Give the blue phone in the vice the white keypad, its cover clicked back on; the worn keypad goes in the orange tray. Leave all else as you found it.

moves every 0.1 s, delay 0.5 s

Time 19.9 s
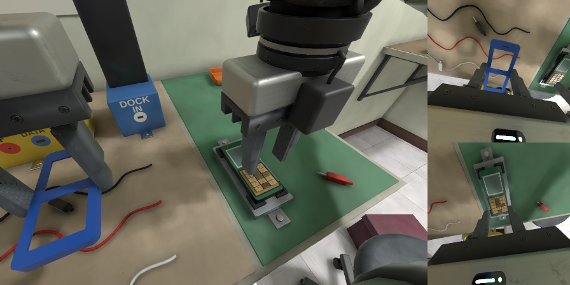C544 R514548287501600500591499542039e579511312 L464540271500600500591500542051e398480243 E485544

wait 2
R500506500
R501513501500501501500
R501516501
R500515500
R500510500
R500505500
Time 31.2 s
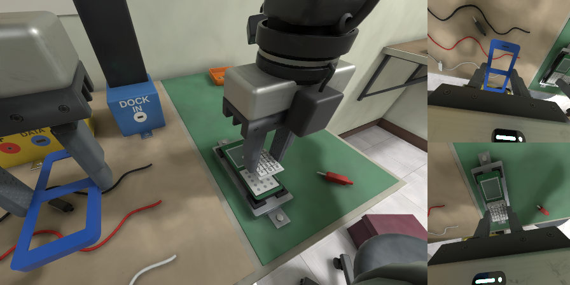C544 R515551288500600501591499542034e584505308 L464540271500600500591500542051e398480243 E485544

R499503500498500501500e503500499
R499506499496500502500
R499507499495500502500
R499507499496500502500
R500506500497500501500
R501505500
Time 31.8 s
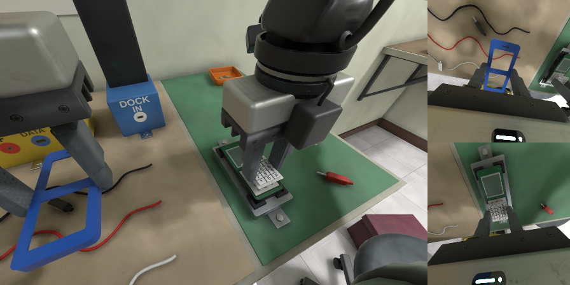C544 R515552287500600500591500542034e583506308 L464540271500600500591500542051e398480243 E485544

R501503502
R501501504501500500500
R501501504502500499500
R501501502504500499500
R500502502505500498500
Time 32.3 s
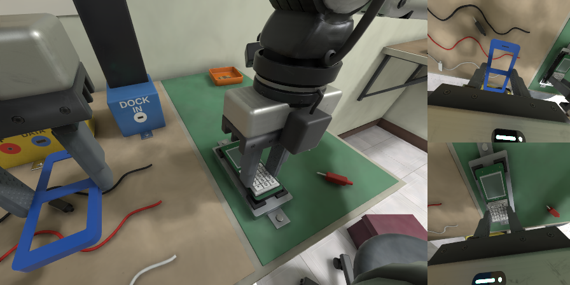C544 R514556287497600493591506542034e585509308 L464540271500600500591500542051e398480243 E485544

R500502502505500498500
R500502501
R499501500
hold
hold
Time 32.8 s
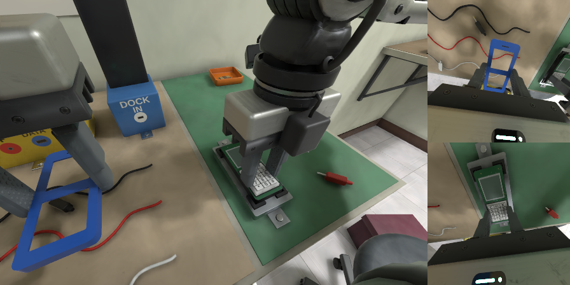C544 R515557287498600496591503542034e585509308 L464540271500600500591500542051e398480243 E485544

R500501500500500500510
R500501500500500500509
hold
hold
R500499500
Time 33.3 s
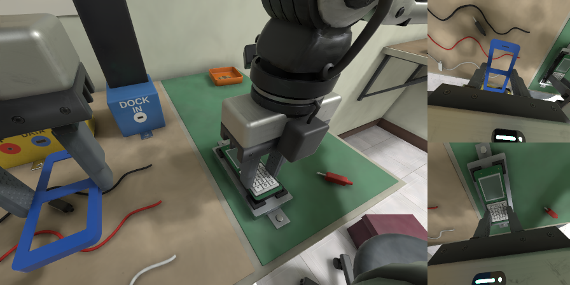C544 R515557287500600499591500542034e583508309 L464540271500600500591500542051e398480243 E485544

R500494500
R500486501 L501500500
R504473504 L505500502
R510463510e512489488 L512501506
R521466521 L523503511
R531475530 L534504516e532490523
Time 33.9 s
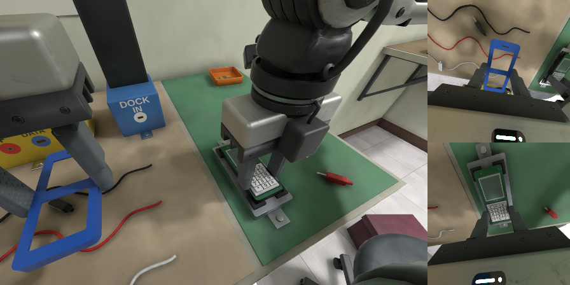C544 R515557287500600499591500542043e583508309 L464540271500600500591500542051e398480243 E485544

R538482536500500500500 L542505520e540490526
R539485537501500500500e529512482 L545505521e544493527
R539486537e525507481 L546505521e545496526
R538486537e520502480 L547506521500500499500e546500524
R536487536e515498482 L547506521e546504521
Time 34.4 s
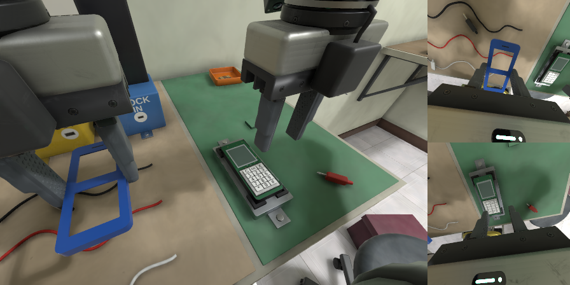C544 R521541294500600499591500542043e589505304 L471540275500600500591500542051e403478247 E485544

R533488532e511497486 L545507521e544507519
R524492524e507496490 L538513518e537509517
R515495515e503496493 L528519514e529510514
R506498507e501497497 L516519508
R502500502 L508514503
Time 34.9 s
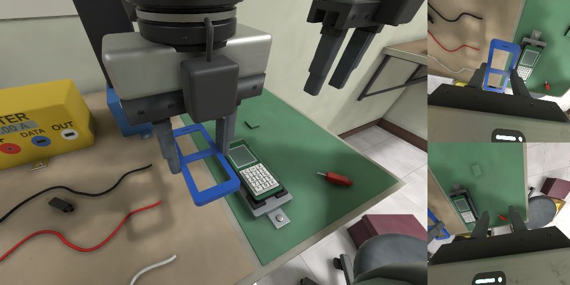C544 R541533313499600499591501542043e603510295 L496543286499600499591501542051e427475261 E485544

R500500501501500500500 L503507501
hold
hold
L499503500500500498500
L498506501500500497500
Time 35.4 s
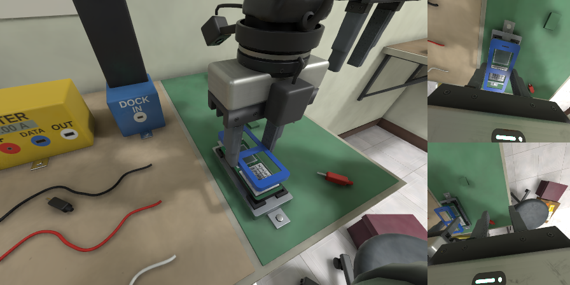C544 R551530322500600499591501542043e606508290 L511551293500600499591500542051e445479269 E485544

L497508501500500496500
L498508500500500496500
L499507500
L500505501
L502503499
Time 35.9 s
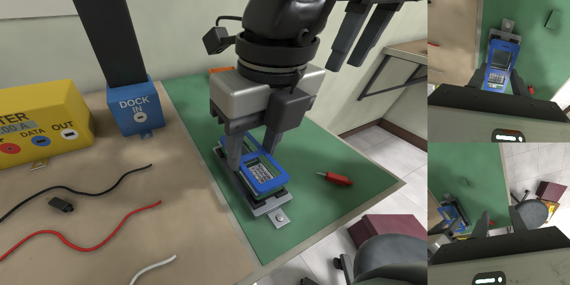C544 R551530323499600500591500542043e606508290 L512553293502600500591498542051e445480270 E485544

L504502498
L504501499501500501500
L502501500501500503500
L500502500500500504500
L500503500500500504500
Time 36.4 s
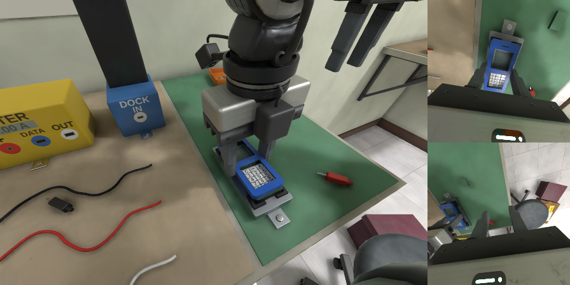C544 R551530323499600500591500542043e606508290 L511557294506600500591495542051e442482271 E485544

L499504500
L499504501500500501500
hold
hold
L499505500
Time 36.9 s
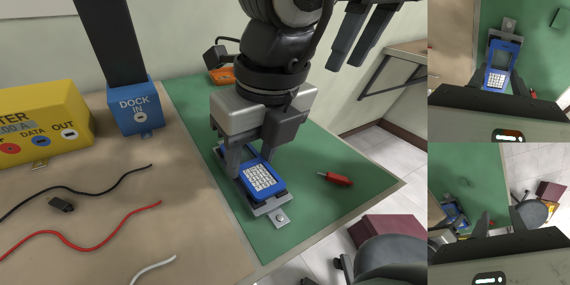C544 R551530323499600500591500542043e606508290 L512558293501600500591499542051e445482271 E485544

R500500500 L499507500
L499509500
L499511500
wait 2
L499507500
L499504500
L499501500
